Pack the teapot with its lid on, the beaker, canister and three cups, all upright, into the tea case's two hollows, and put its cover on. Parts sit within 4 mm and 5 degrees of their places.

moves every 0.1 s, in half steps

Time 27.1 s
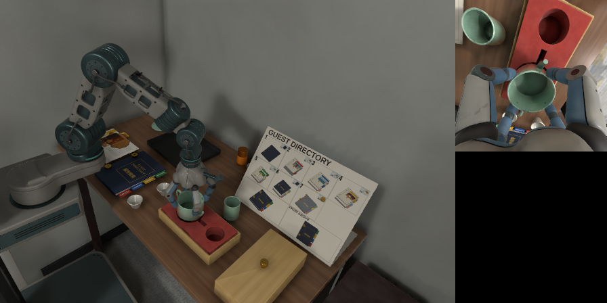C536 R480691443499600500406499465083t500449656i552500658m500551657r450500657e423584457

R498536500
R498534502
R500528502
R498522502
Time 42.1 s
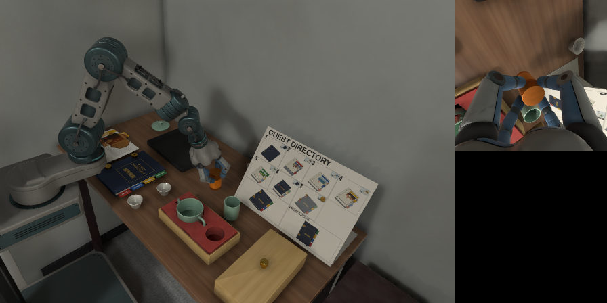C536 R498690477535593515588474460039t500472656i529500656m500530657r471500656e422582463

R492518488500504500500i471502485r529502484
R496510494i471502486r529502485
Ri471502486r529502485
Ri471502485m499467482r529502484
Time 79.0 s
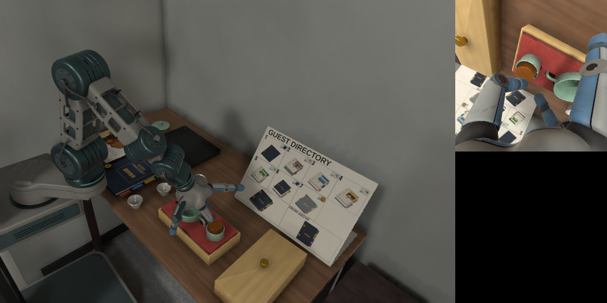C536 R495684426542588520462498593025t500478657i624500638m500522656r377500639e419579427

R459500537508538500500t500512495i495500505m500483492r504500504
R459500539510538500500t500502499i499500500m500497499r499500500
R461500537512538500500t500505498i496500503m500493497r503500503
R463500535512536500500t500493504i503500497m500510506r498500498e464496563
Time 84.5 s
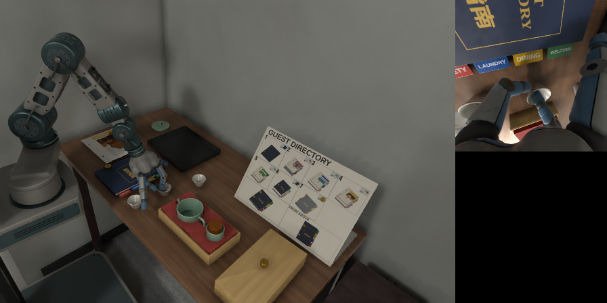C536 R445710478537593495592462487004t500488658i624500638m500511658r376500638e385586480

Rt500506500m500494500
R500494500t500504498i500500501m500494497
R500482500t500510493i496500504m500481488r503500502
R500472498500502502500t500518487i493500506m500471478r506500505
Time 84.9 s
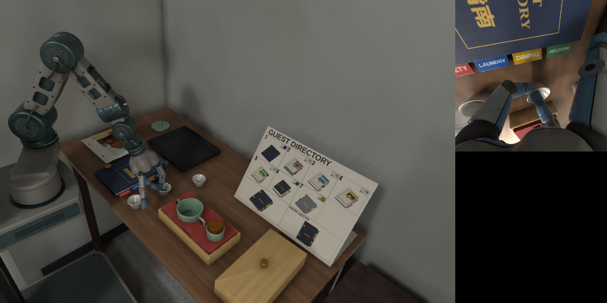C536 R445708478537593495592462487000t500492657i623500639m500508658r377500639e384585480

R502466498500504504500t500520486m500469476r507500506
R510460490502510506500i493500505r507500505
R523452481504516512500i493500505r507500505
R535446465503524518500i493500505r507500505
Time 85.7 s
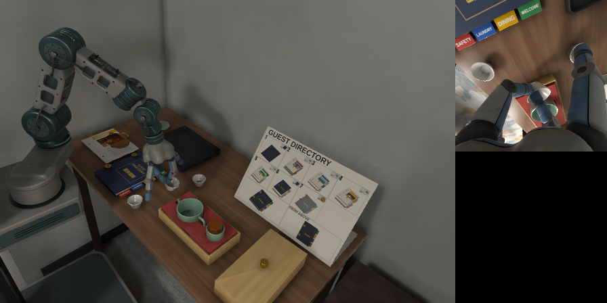C536 R457689465516598493590482460000t500493656i606500651m500507657r393500651e389582476

R564468436509532520500r506500504
R564474434511530520500i494500503m500469477r506500503
R564482432513530518500e589532453
R560492438514528516500r501500500
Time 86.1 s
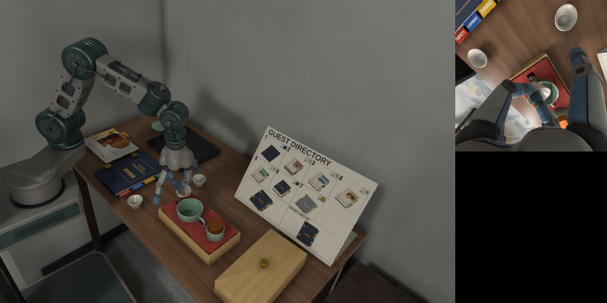C536 R470683452500600499580499440000t500493656i600500655m500507657r401500655e407586468

R550502449512524512500i497500501r502500501
R537510463510518508500
R521512477506512506500
R510510488504506502500
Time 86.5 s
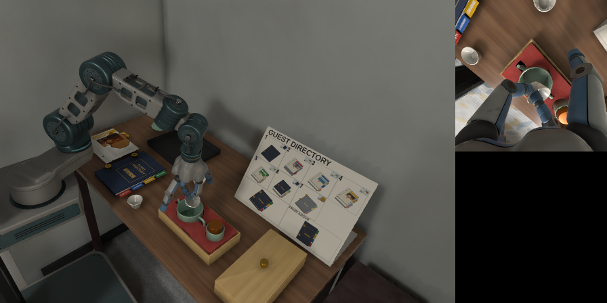C536 R478685444493600506570509430000t500493656i597500656m500507657r402500656e419592460

R504508496502502500500
hold
R500502498
hold
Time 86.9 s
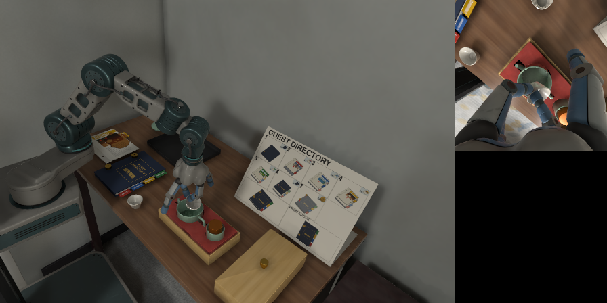C536 R479686443493599507570510429000t500493656i597500656m500507657r403500656e421592459

R500500500
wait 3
R500502500
R500504502
R498506502502502500500t500518488m500469475
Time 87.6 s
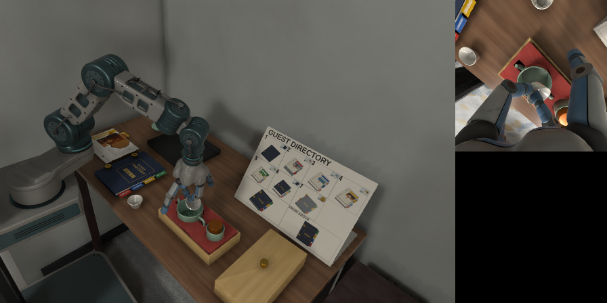C536 R479686443493599507570510429000t500493656i597500656m500507657r403500656e421592459

R498508504
R498512502
R500518502
R500530500
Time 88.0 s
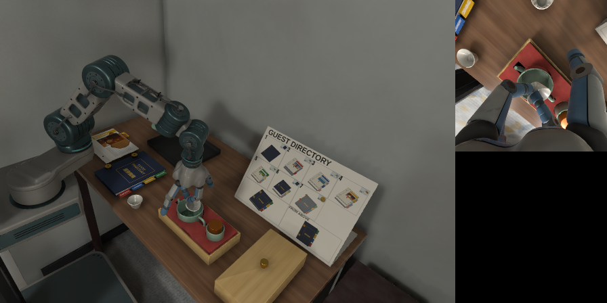C536 R478689444493599508569511429000t500493656i597500656m500507657r403500656e421593459

R500542498
R502544498
R502540498
R500532500
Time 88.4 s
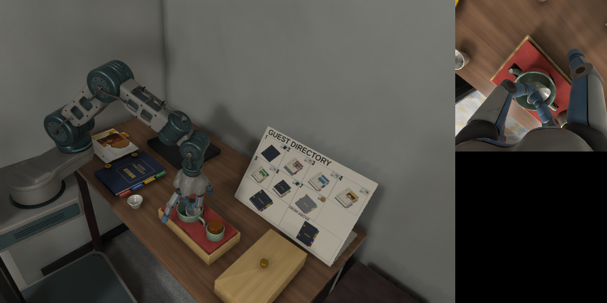C536 R479698444493599508569511429000t500493656i597500656m500507657r403500656e424596458

R500526500
R500518500
R500512500
R500506500
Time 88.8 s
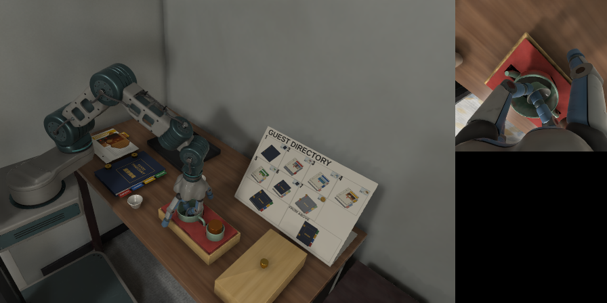C536 R479702444493599508569511429000t500493656i597500656m500507657r403500656e426598457

hold
hold
R502500498t500509495m500483490
Rt500501500m500501500
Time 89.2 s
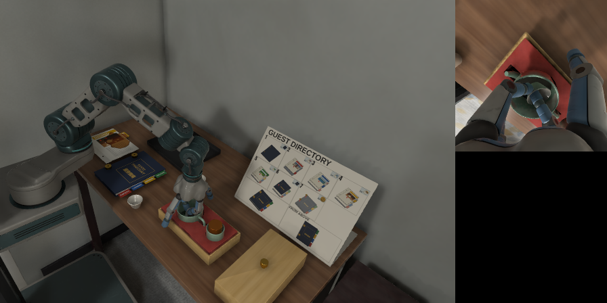C536 R479702444493599508569511429000t500492656i597500656m500507657r403500656e426598457

Rt500498500m500502500
R500498500t500496500m500504500
R500496498t500494499i508500496m500506499r492500496
R500492498t500494500i515500492m500506499r485500491
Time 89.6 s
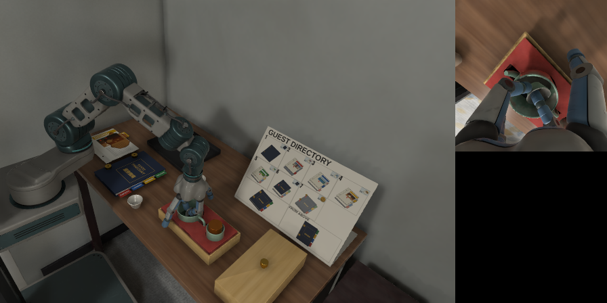C536 R479702443493599508569511429005t500488656i598500655m500512657r401500656e426598457

R500490500t500496501i515500491m500504500r480500487
R500490500i514500491r483500488
R500490500i512500491r488500491
R500486500i509500493r493500494
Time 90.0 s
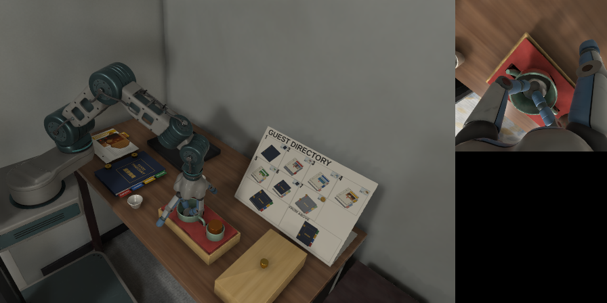C536 R479700443493599508569511429013t500484657i616500645m500516657r381500642e425597457

R500482500t500501500i508500494r496500496
R500476500r497500498
R500470500
R500466500i501500499
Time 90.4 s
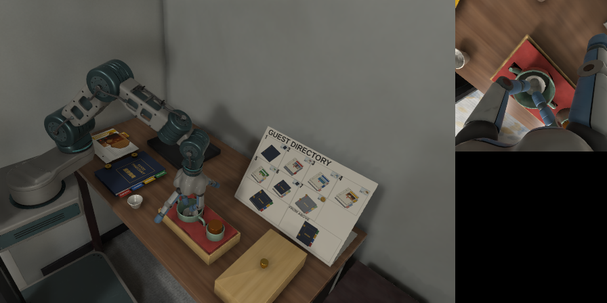C536 R479695443493599508569511429012t500485657i624500638m500516657r376500638e424595458

R500470500
R500476500
R500486500
hold
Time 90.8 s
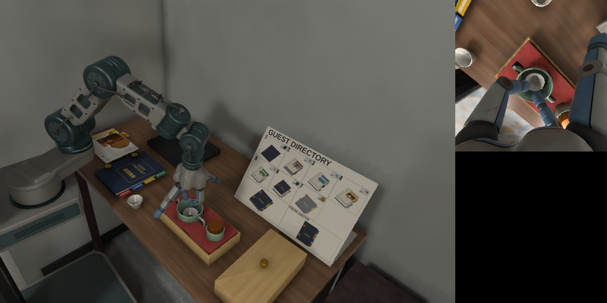C536 R479690443493599508569511429012t500485657i624500638m500516657r376500638e422593458

hold
hold
R486498502502500500500t500494500m500506500
R470496503504502502500
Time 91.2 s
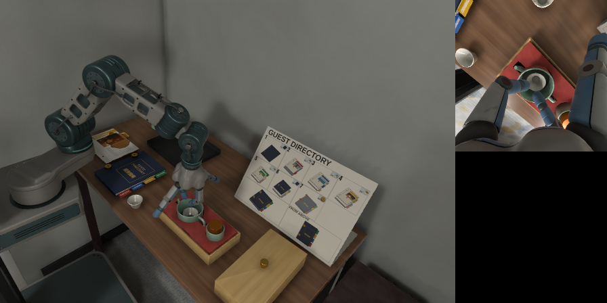C536 R477689444493599509569511429018t500482657i624500638m500518657r376500638e421593458

R448496506508502506500
R432498508510502510500
R412502509512502512500
R396504511514502514500
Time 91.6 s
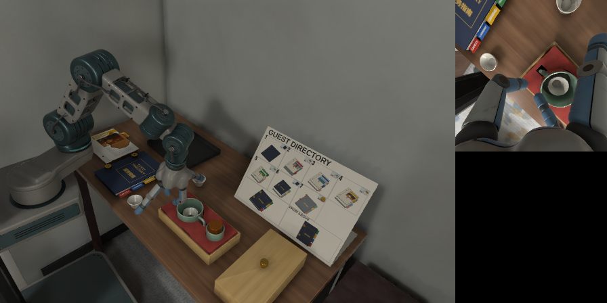C536 R461689445486598516567521429024t500479657i624500638m500522657r376500638e414589458

R392510513516502514500e452492497
R396516513516504514500e458494495
R412522513514502514500
R434524512510502512500
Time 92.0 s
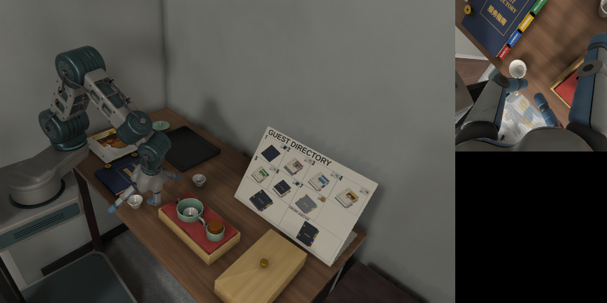C536 R441693448478594526563534430024t500479657i624500638m500522657r376500638e406587457

R460520509506500508500
R480514505504500504500
R494508502
R500502500
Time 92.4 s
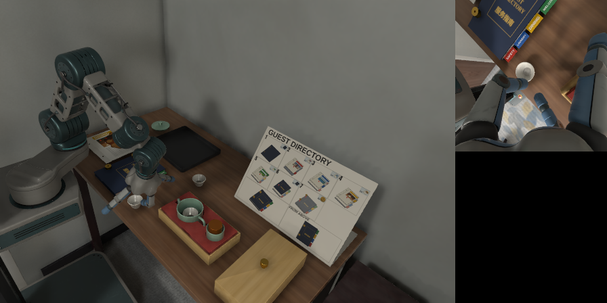C536 R437695449476593528562537431024t500479657i624500638m500522657r376500638e406587456

hold
hold
hold
R498510502
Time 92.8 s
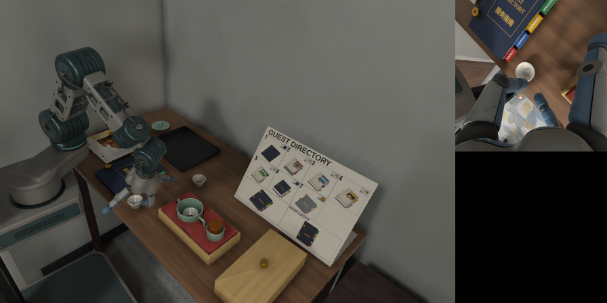C536 R437695449476593528562537431024t500479657i624500638m500522657r376500638e406587456

R494522506
R490536512
R488544514498500502500
R488546514
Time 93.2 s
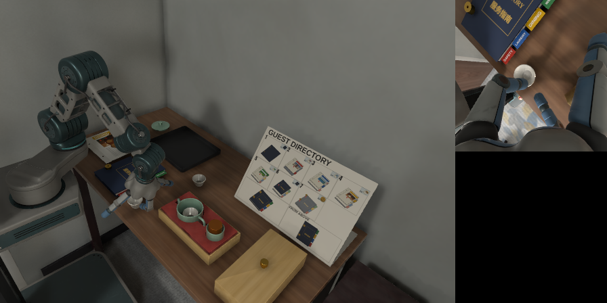C536 R435703452475593528561538431024t500479657i624500638m500522657r376500638e408589456

R490542514
R490532510
R492522508
R498512502
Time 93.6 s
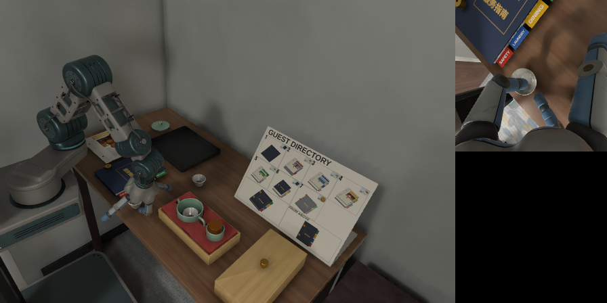C536 R433709454474593528561538431024t500479657i624500638m500522657r376500638e410592455

hold
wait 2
Rt500505500m500496500
hold
Rt500505500m500495500
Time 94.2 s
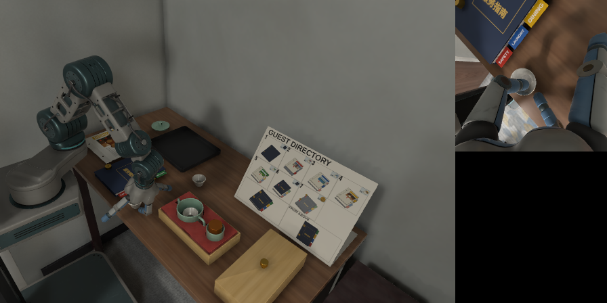C536 R433710453475593528562537431018t500482657i624500638m500519657r376500638e410592455

Rt500505500m500495500
Rt500505500m500495500
Rt500505500m500495500
Rt500505500m500495500
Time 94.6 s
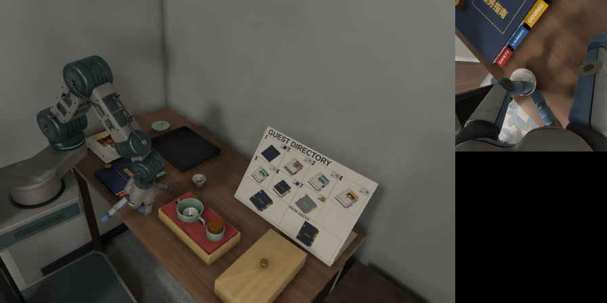C536 R433710453475593528562537431007t500488658i624500638m500514657r376500638e410592455

Rt500505500m500495500
Rt500505500m500495500
Rt500501500m500499500
Rt500508495i498500501m500488493r501500501
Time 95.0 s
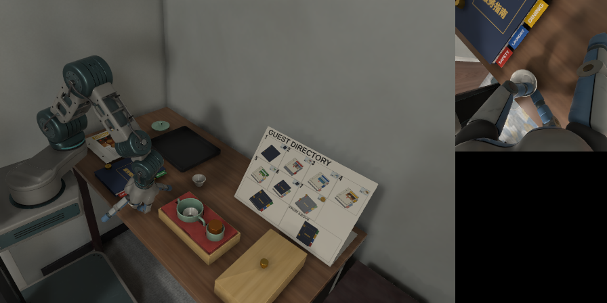C536 R433710453475593528562537431000t500492658i624500638m500511658r376500638e410592455

Rt500515489i495500504m500476483r504500504
R500498500t500521485i493500506m500469476r507500506
R500488500t500519487i493500505m500470478r507500506
R500476500i493500505m500471479r507500505
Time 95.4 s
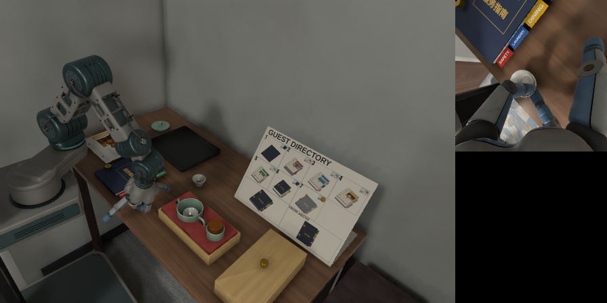C536 R433709453475593528562537431000t500494656i618500643m500508656r382500643e410592455

R502466500498498498500i493500505r507500505
R506460500496494496500i493500505r507500505
R518452499492486492500i493500505r507500505
R532446495488480488500i493500504r507500505
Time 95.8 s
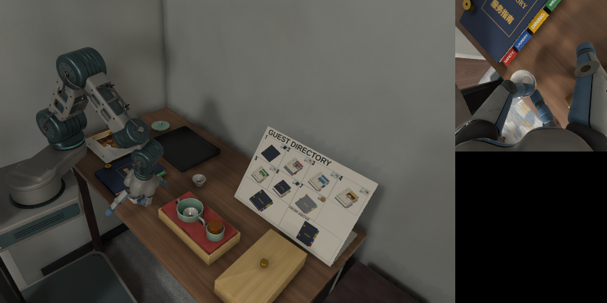C536 R435701453477594524566533432000t500493656i609500649m500508656r390500649e405587459

R548446491486474486500i493500504r506500504
R558446488484472484500i492500504r503500502
R564450486485470480500r501500500
R566454486487470480500i494500503r499500499
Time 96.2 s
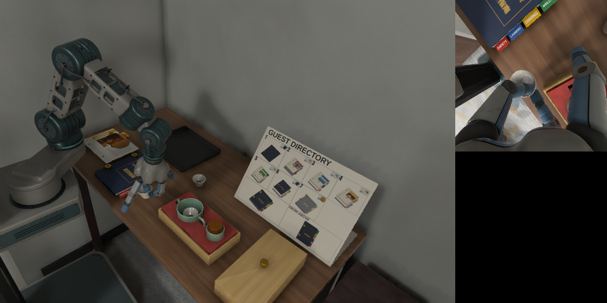C536 R447690450486598510581517445000t500493656i601500654m500508656r395500653e400584465

R571460484487470478500r501500500
R575464484489470478500r503500502
R573468484489470478500
R575472482491472476500r504500502
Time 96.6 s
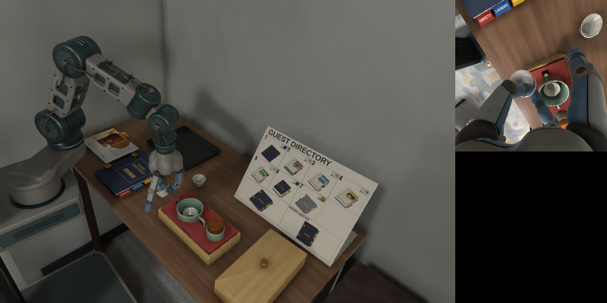C536 R462682447500600500593500463000t500493656i597500656m500508656r397500654e401584467

R577478480493472476500m500471478r501500500e506510496
R577484480493472476500
R567494484495474478500r501500500
R554504488497480482500r503500501
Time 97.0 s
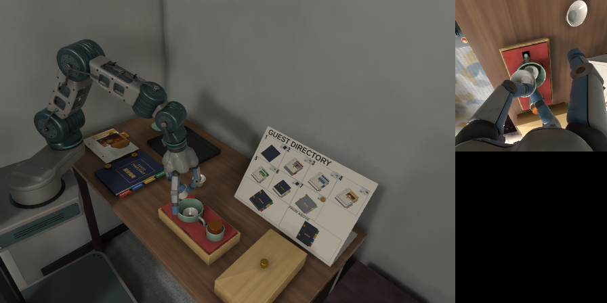C536 R478678443517598497597483483000t500493656i597500656m500508656r399500654e404586466

R534510491498486486500
R518512497500492492500r503500501
R508508498500496496500
R506506498500498496500
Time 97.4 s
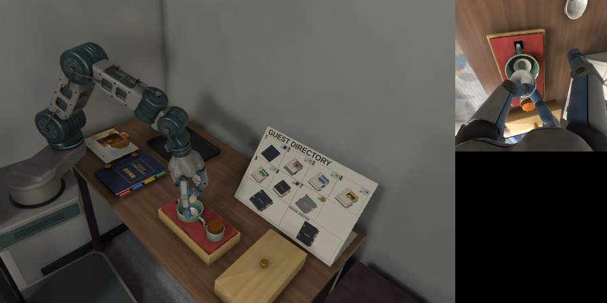C536 R483680442523597498597476490000t500493656i597500656m500508656r403500656e406587465

hold
hold
hold
R500506500498498500500
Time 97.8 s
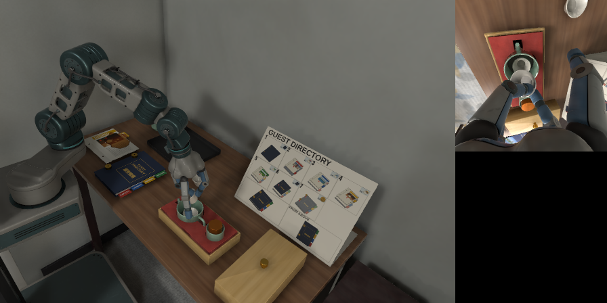C536 R484681442525597498596475490000t500493656i597500656m500508656r403500656e406587465

R500512500
R500520500498500500500
R500528500498500498500
R500534502
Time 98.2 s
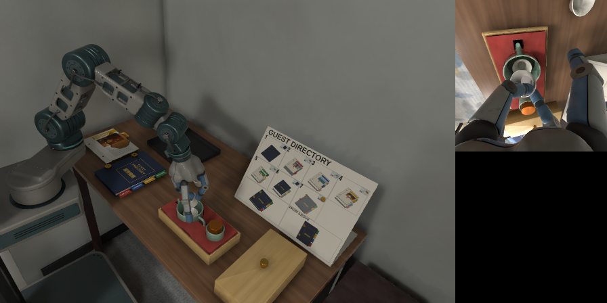C536 R484686442525597497596474492000t500493656i597500656m500508656r403500656e407588464

R500538502
R500540500
R500540500
R498534500
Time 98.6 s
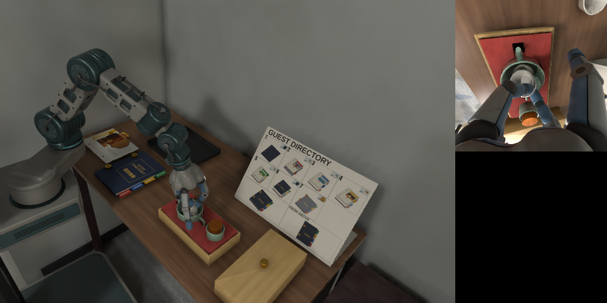C536 R484694442525597497596474492000t500493656i597500656m500508656r403500656e410590463

R500528500
R500520500
R500512498
hold
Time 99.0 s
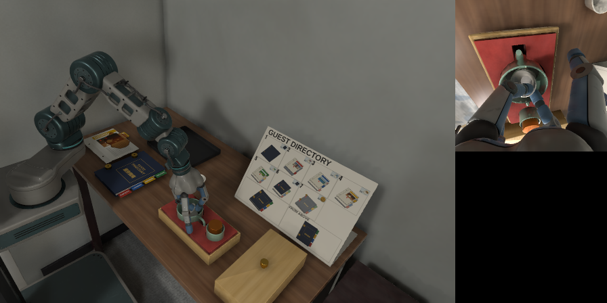C536 R484698442526597497596474492000t500493656i597500656m500508656r403500656e412592463

hold
R500500500
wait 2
Rt500510494m500484490
Rt500499500m500499500
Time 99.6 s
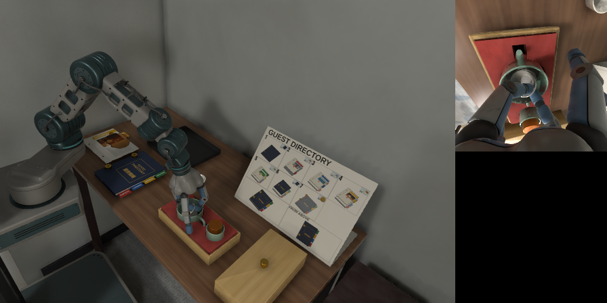C536 R484698442526597497596474492000t500493656i597500656m500508656r403500656e412592463

Rt500498500m500502500
Rt500496500m500504500
Rt500497499m500504499
Rt500497500i502500499r498500499
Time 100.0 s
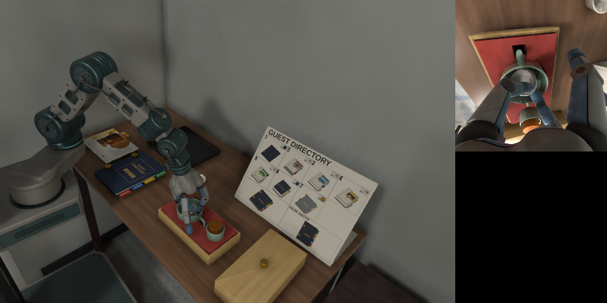C536 R484698442526597497596474492004t500489656i597500656m500512657r403500656e412592463

Rt500498500
Rt500498500i509500496m500501500r491500496
Rt500498501i514500492m500501501r483500491
Rt500498501i515500491m500501501r482500489
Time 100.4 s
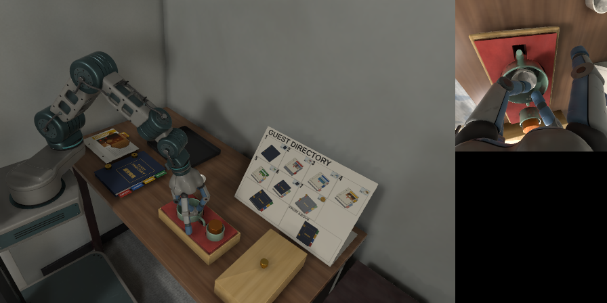C536 R484698442526597497596474492009t500487657i605500652m500514657r394500652e412592463

R498498500i514500490m500501501r486500490
R498494500t500499500i512500491
R498492502i509500493r494500495
R500492500i506500495r495500495
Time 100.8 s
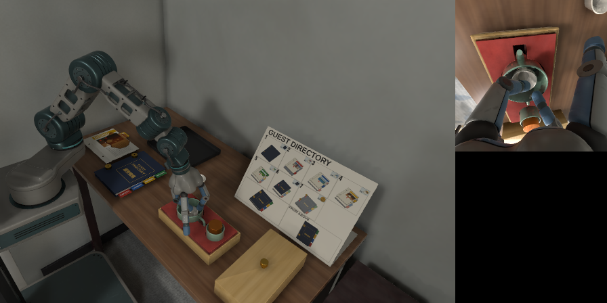C536 R483697442526597497596474492011t500485657i621500641m500515657r380500642e411592463

R500488500
R500482500
R500476500
R500470500r499500499
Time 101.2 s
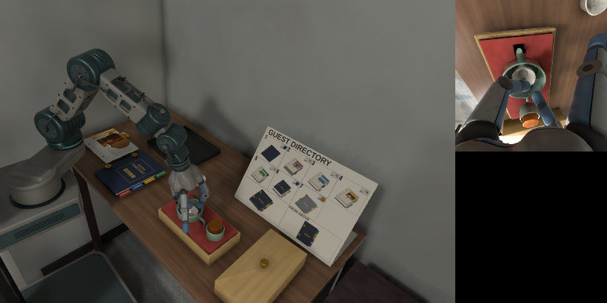C536 R483693442526597497596474492011t500485657i624500638m500515657r377500639e410590463

R502468500
R502472500
R500480500
R500486500
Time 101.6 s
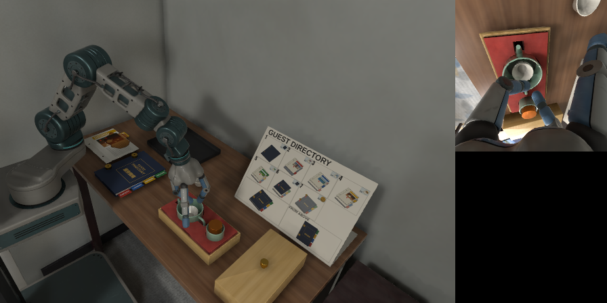C536 R483688442526597497596474492011t500485657i624500638m500515657r376500638e408588464

R500492500
hold
hold
hold
R498500506500496498500t500494500m500506500
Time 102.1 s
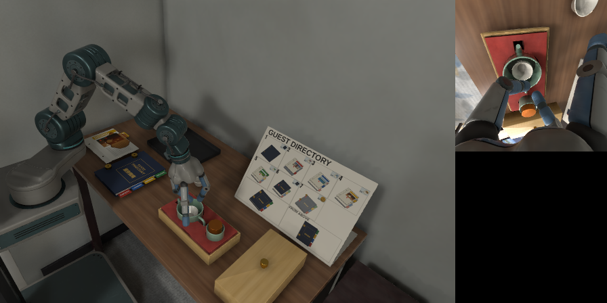C536 R483687442526597497596474492011t500485657i624500638m500515657r376500638e407588464

R496500514500492494500
R493500524502488490500
R491502532502484486500
R489502540502478484500
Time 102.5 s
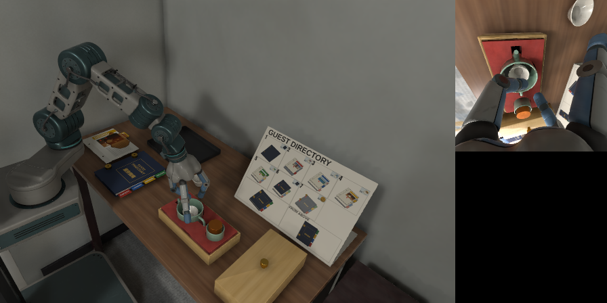C536 R482687447532595500595468499023t500479657i624500638m500521657r376500638e403587465

R485504548503472482500
R484504556501468480500
R482506561501466482500
R482506565498464488500
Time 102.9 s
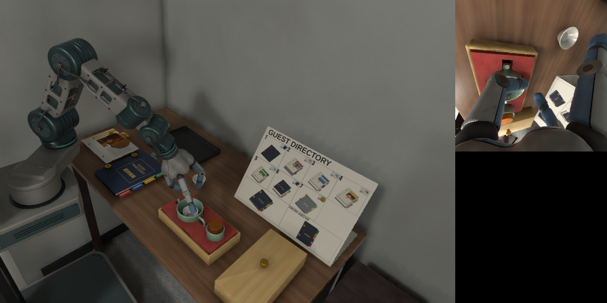C536 R479688458543590509588456519023t500479657i624500638m500521658r376500638e397585467

R482508565496464494500
R484512568496464500500e492508512
R486514568496464504500
R488514562498466508500
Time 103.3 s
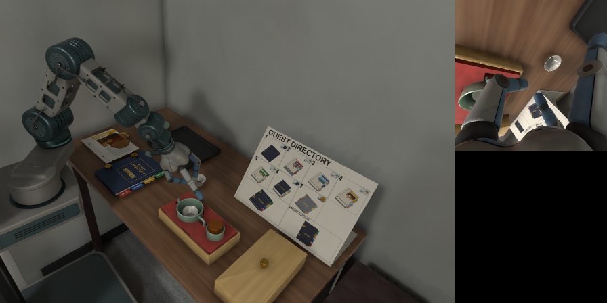C536 R476690472541589518579455543023t500479657i624500638m500521658r376500638e395586470

R492516556498468512500
R497520546498472512500
R499520534500478508500
R499514522500484506500
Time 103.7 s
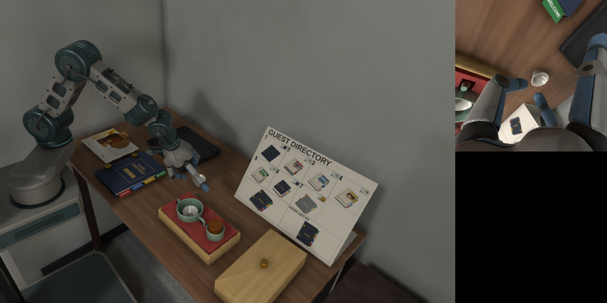C536 R474694482530592523571462559023t500479657i624500638m500521658r376500638e400588471

R500510512500490504500
hold
hold
hold
